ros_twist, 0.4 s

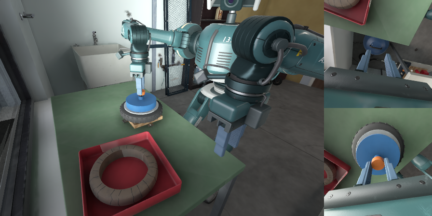R 449 -99 133, 0 0 -100, -73 -68 0, 32. L 507 319 173, -1 1 -100, -99 10 1, 36. Base. Camera 781 415 412, -57 -64 -52, -76 65 3

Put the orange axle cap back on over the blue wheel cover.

right_twist: {linear: {x: 0.001, y: -0.002, z: -0.004}, angular: {x: 0.06, y: 0.07, z: 0.00}}
right_gripper: {position: 0.000}
left_twist: {linear: {x: 0.000, y: 0.000, z: 0.000}, angular: {x: 0.00, y: 0.00, z: 0.00}}
left_gripper: {position: 0.036}
cmd_vel: {linear: {x: 0.000, y: 0.000}, angular: {z: 0.000}}
